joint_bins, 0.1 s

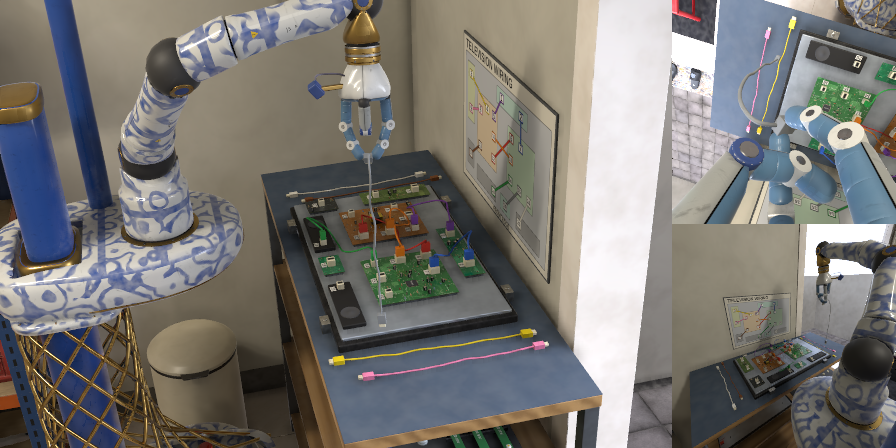R joints -100 -44 -92 72 -56 103 -81, 432 -320 384, -5 -19 -98, 27 94 -19, 21, tips 0 28 102, 12 3 149, -14 4 150. Torso joints 590. Base. Camera 105 -1732 1053, 16 86 -49, 97 -22 -6

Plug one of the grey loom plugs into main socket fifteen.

123 121 122 118 118 125 111 10 128 128 128 128 128 128 128 128 128 128 128 128 128
